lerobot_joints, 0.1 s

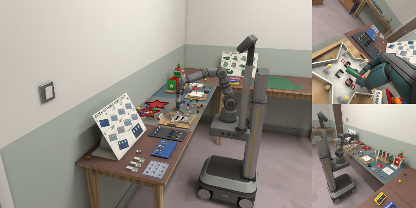R joints -17 13 10 95 36 59 -79, 406 280 863, 1 -1 -100, 0 100 -1, 3, tips 13 29 104, 13 51 105, 6 38 52. Torso joints 350. Base. Camera -93 2070 1640, 33 -87 -37, -93 -36 -1
{"j1.pos": -16.8, "j2.pos": 13.4, "j3.pos": 10.4, "j4.pos": 95.2, "j5.pos": 35.6, "j6.pos": 58.7, "j7.pos": -79.2, "grip.pos": 4, "thumb_x.pos": 12.6, "thumb_y.pos": 28.8, "thumb_z.pos": 104.3, "index_x.pos": 13.4, "index_y.pos": 51.0, "index_z.pos": 104.9, "middle_x.pos": 5.7, "middle_y.pos": 38.1, "middle_z.pos": 52.5, "t1.pos": 349.9, "forward.pos": 0.0, "left.pos": 0.0, "turn_left.pos": 0.0}

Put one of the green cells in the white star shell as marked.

{"j1.pos": -16.8, "j2.pos": 13.4, "j3.pos": 10.4, "j4.pos": 95.3, "j5.pos": 35.7, "j6.pos": 58.7, "j7.pos": -79.3, "grip.pos": 1, "thumb_x.pos": 13.7, "thumb_y.pos": 37.4, "thumb_z.pos": 101.5, "index_x.pos": 14.6, "index_y.pos": 43.2, "index_z.pos": 102.3, "middle_x.pos": 5.7, "middle_y.pos": 37.6, "middle_z.pos": 52.8, "t1.pos": 349.9, "forward.pos": 0.0, "left.pos": -0.2, "turn_left.pos": 0.0}
